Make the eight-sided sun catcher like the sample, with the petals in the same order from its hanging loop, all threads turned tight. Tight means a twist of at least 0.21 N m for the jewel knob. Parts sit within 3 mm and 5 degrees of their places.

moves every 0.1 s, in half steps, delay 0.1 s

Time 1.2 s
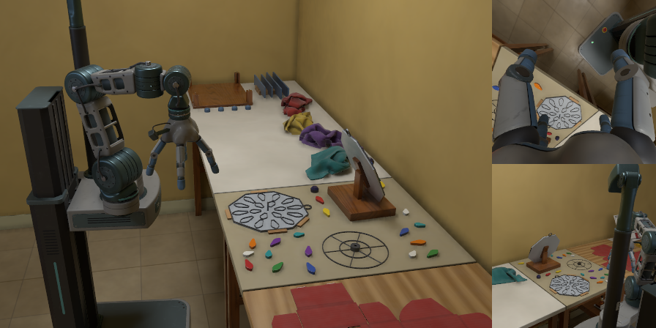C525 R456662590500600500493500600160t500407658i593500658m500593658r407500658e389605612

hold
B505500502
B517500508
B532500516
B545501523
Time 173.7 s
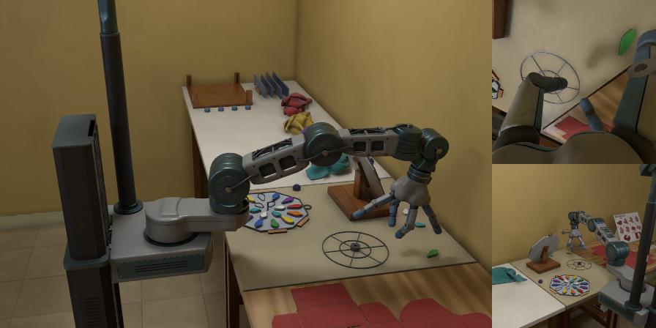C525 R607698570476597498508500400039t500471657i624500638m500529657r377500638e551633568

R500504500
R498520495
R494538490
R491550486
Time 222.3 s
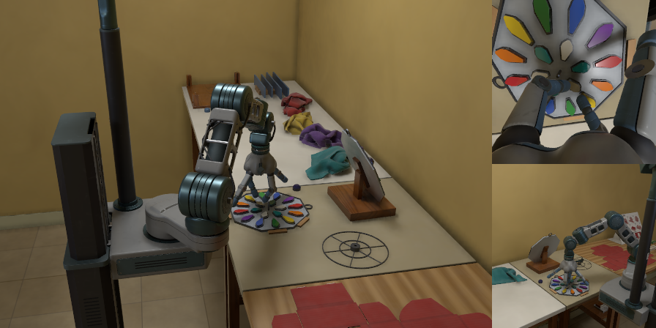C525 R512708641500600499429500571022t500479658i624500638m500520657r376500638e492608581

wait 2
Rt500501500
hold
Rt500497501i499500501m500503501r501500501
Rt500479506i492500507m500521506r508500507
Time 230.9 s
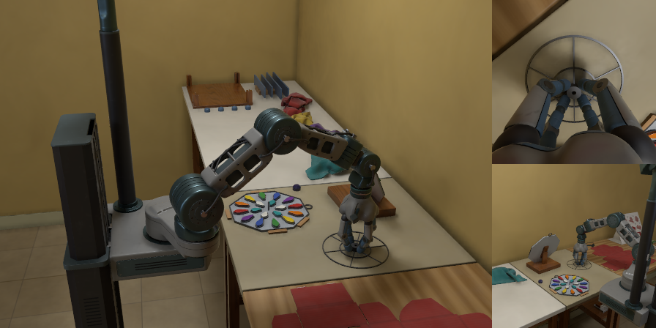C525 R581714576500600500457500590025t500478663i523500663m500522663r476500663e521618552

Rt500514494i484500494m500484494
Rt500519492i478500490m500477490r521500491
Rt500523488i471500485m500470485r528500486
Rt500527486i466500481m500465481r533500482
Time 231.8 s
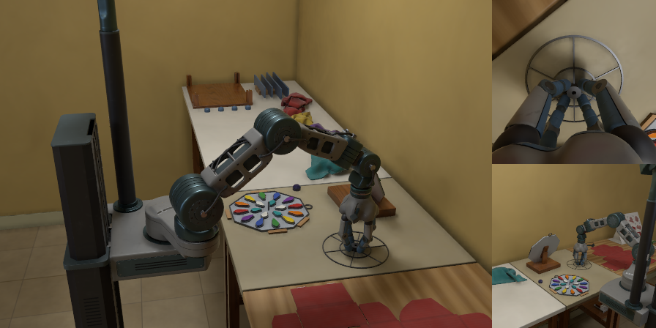C525 R581714576500600500457500590024t500478663i523500663m500522664r477500663e521618552

R498494499
R495474502
R487454511500502500500
R462450536500508500500
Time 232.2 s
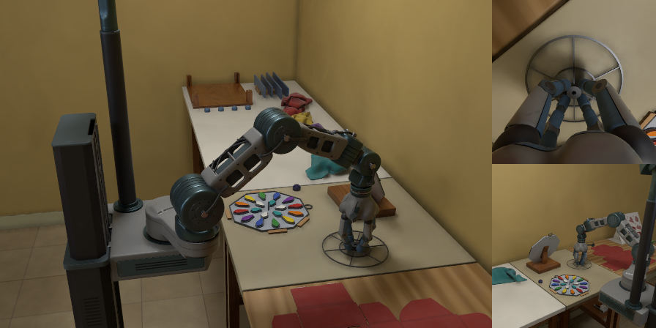C525 R580711577500600500458500591024t500478663i523500663m500522664r477500663e519615552

R436456561500516500500
R418474576500520500500
R411490581499522502500
R407500584499522502500e453488529
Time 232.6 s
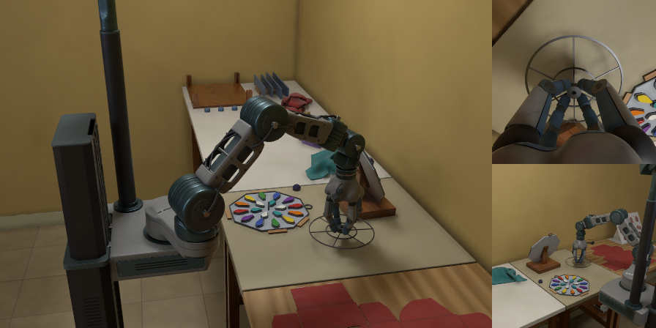C525 R564704591500600500470500595024t500478663i523500663m500522664r477500663e509608557

R408500587502520501500
R407498584502520501500
R409498585501522503500
R409500585499522502500
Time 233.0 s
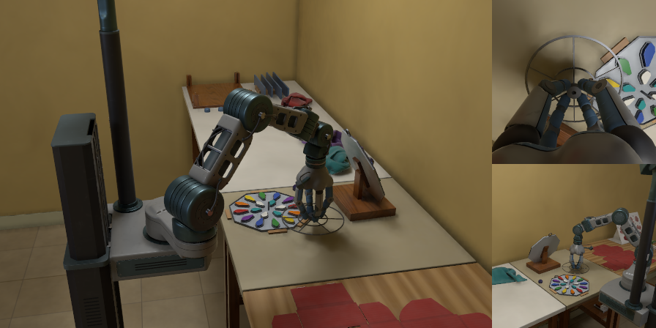C525 R548704607501600500483500599024t500479663i523500663m500522664r476500663e500606563

R409500585500522500500
R410500583502522501500
R414502579501520503500
R429506564501516503500e482512533
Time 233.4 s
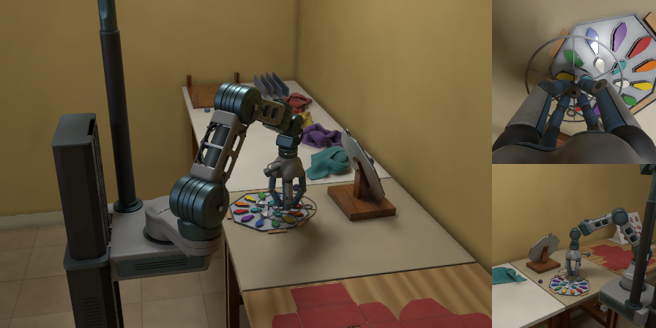C525 R529704624500600500499500600024t500479663i522500663m500522664r476500663e495605571

R448508547500512500500
R474506523
R493502510502502501500
hold
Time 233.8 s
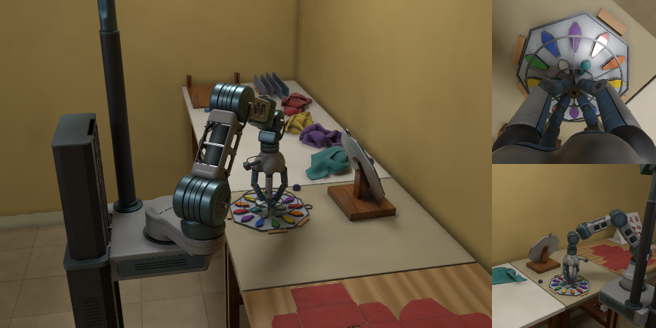C525 R519705633500600499506501600024t500479663i522500663m500522664r476500663e492607575

hold
hold
R501500498
hold
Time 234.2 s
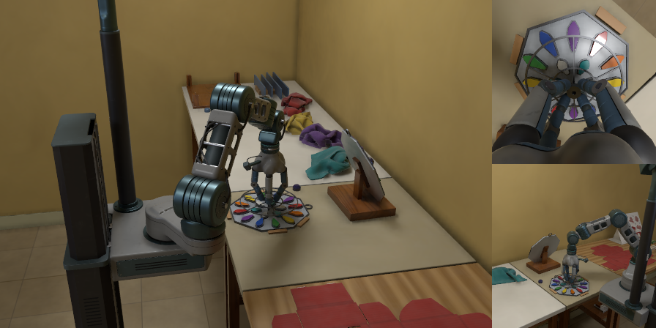C525 R520705633500600500507500600024t500479663i522500663m500522664r476500663e493607574

R499498497
hold
R501500498
R500504500
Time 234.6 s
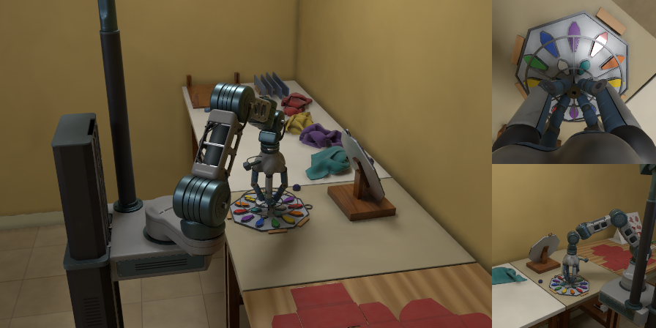C525 R520705632500600500507500600024t500479663i522500663m500522664r476500663e493607574

R500508500500502500500
R500508500
R500506500
hold
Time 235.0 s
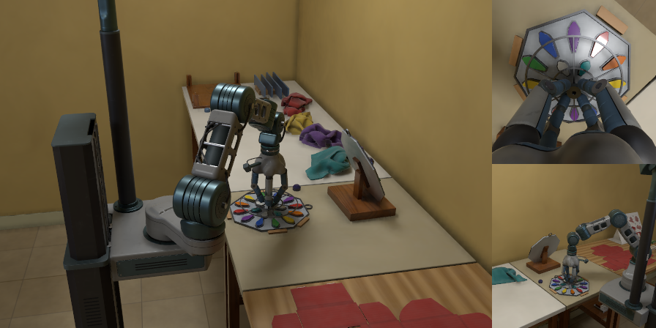C525 R520707632500600500507500600024t500479663i522500663m500522664r476500663e493607575

hold
hold
R500506500
R500514500
R500518500t500527487i466500482m500464481r534500482
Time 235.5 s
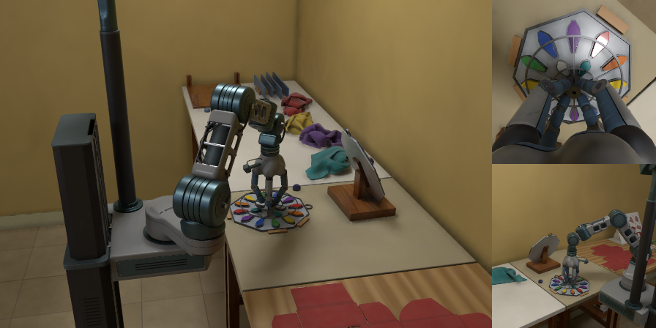C525 R519709632500600500507500600024t500479663i522500663m500522664r476500663e493608575

R500516500
R500510500
R500506500
hold
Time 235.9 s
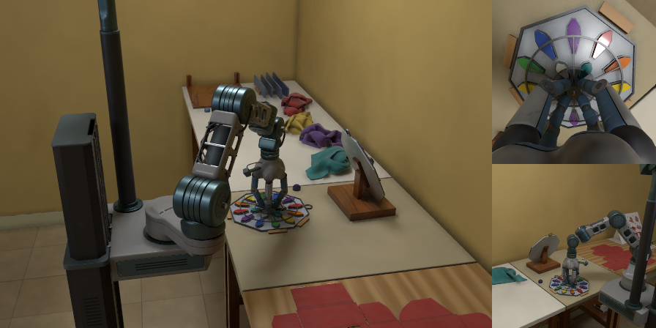C525 R519711632500600500507500600024t500479663i522500663m500522664r476500663e493609576

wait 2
Rt500514494i482500492m500481492r518500492
Rt500499500i501500500m500499500r500500499
Rt500498500i502500500m500502500r498500500
Rt500495500i505500500m500505500r495500500
Rt500492498i507500498m500509497r493500498
Rt500484496i515500495m500516494r485500495
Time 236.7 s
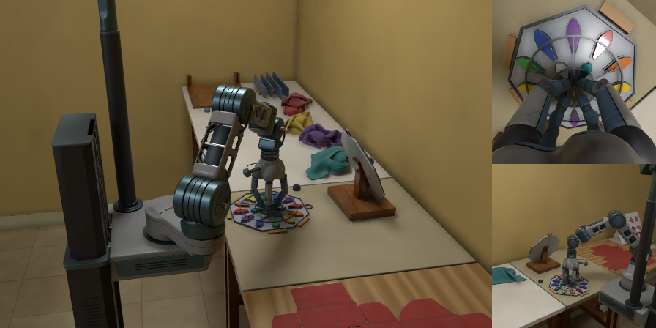C525 R519711632500600500507500600033t500474662i526500663m500526663r473500662e493609576

Rt500491496i509500495m500509495r492500496
Rt500497497i504500497m500503497r498500497
Rt500503499i498500499m500498499
Rt500503499i497500499r503500499
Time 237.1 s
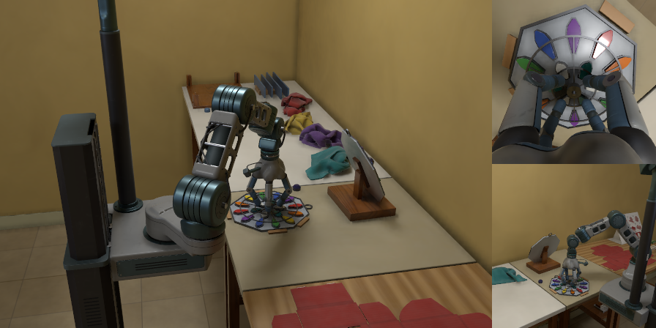C525 R520711632500600500507500600048t500467658i533500658m500533658r466500658e493609576

R500498500m500498499
R500496500
R505484507500492500500r501500500
R515464522500480500500
R533462548500458500500
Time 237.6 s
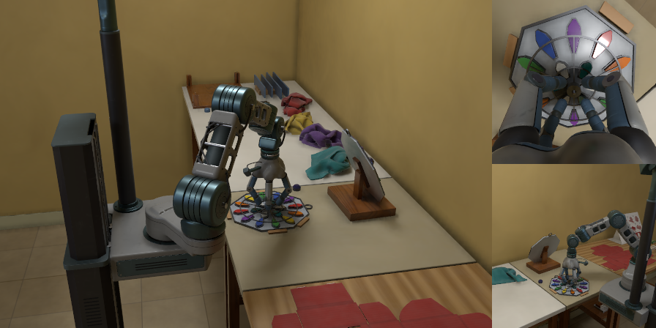C525 R520708633500600500503500600045t500468657i532500657m500532657r468500658e494608576

R554476581500432500500
R568492602500414500500
R573498610500408500500e560556591
R572502607501406498500
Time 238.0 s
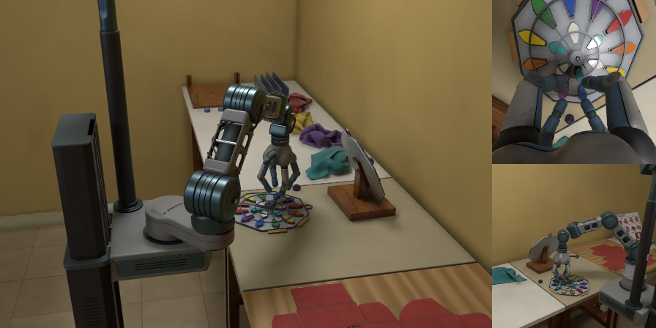C525 R532704650499600500455500589045t500468657i532500657m500532657r468500658e505615591

R571508604501408498500
R561522589501424498500
R539540562501448498500
R521538529502474496500
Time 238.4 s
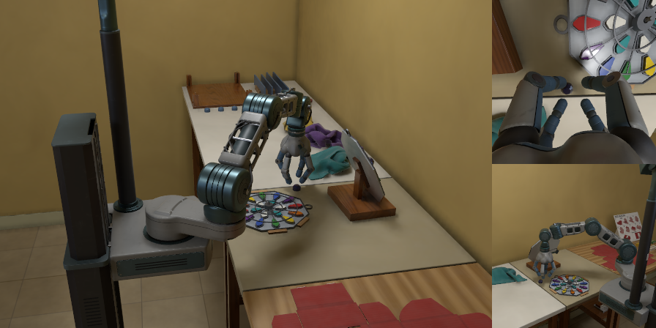C525 R545707670499600499413499549045t500468657i532500657m500532657r468500658e515626609

R508522511502490496500
R502506501
hold
hold
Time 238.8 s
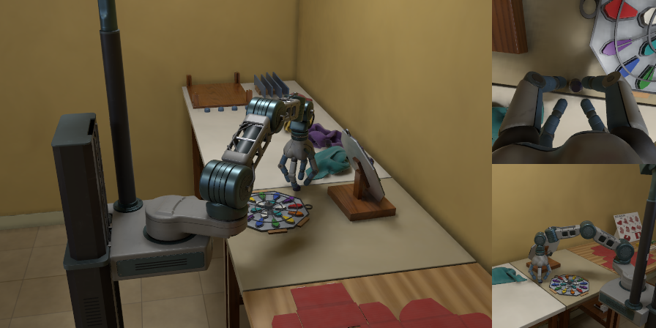C525 R547711673500600499409500542045t500468657i532500657m500532657r468500658e515628610

R497520496
R497538494
R497532494
hold
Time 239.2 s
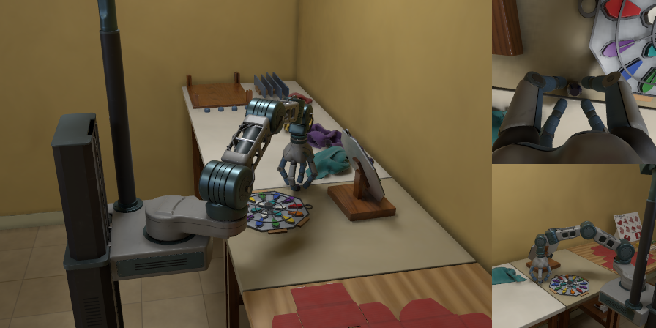C525 R546716672500600499409500542045t500468657i532500657m500532657r468500658e515629610

hold
hold
hold
Rt500505500i495500500m500495500r505500500
hold
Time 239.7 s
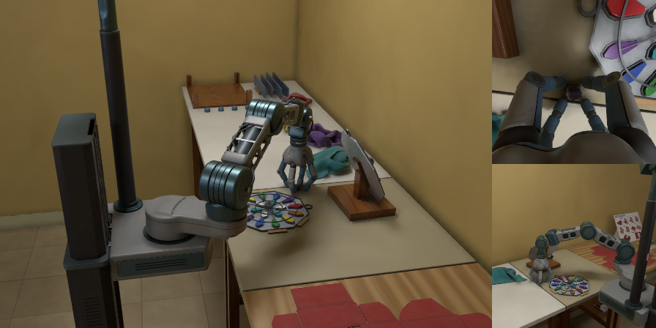C525 R546716672500600500409500542044t500468657i532500657m500532657r468500658e515629610

Rt500505500i495500500r505500500
Rt500505500i495500500m500495500r505500500
Rt500505500i495500500m500495500r505500500
Rt500505500i495500500m500495500r505500500
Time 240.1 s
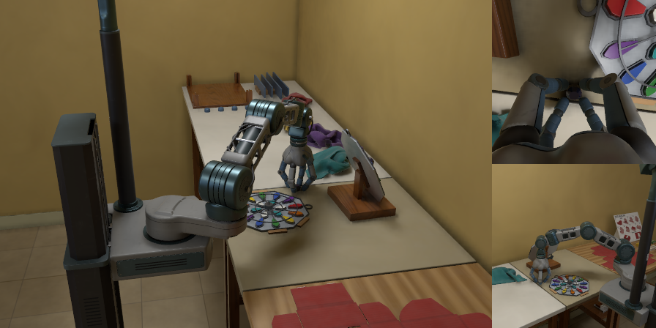C525 R546716672500600500409500542031t500475658i525500657m500526657r474500658e515629610

Rt500505500i495500500m500495500r505500500
Rt500500499i499500500m500501500r506500500
Rt500503498i495500498m500495498r505500498
Rt500506496i491500495m500490495r509500495
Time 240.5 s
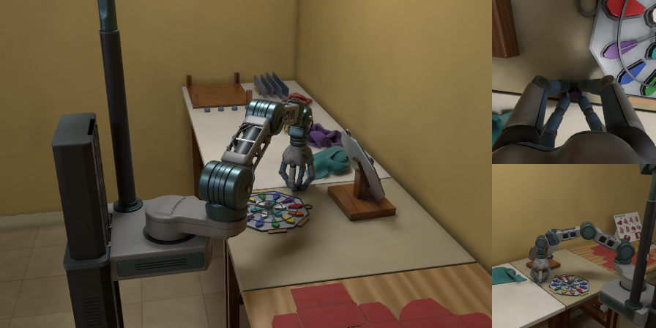C525 R546716672500600500409500542028t500477657i523500658m500524658r477500658e515629610

Rt500507497i490500495m500489495
Rt500506498
Rm500491496
hold
